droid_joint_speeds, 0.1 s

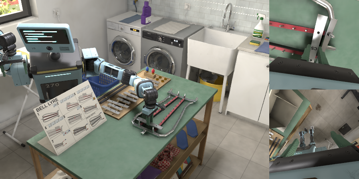R joints 14 140 55 101 -36 102 -131, 361 -238 385, 0 0 -100, 0 -100 0, 110. L joints 112 45 -67 43 -107 98 33, 627 519 53, 0 0 -100, 60 -80 0, 24. Torso joints 377. Base. Camera 1956 20 1145, -82 25 -51, 29 96 0

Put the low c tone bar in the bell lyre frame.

[0.00, 0.00, 0.00, 0.00, 0.00, 0.00, 0.00, 0.00, -0.04, 0.00, 0.00, 0.00, 0.00, -0.04, 0.00, 1.00, 0.000, 0.000, 0.000, 0.00]
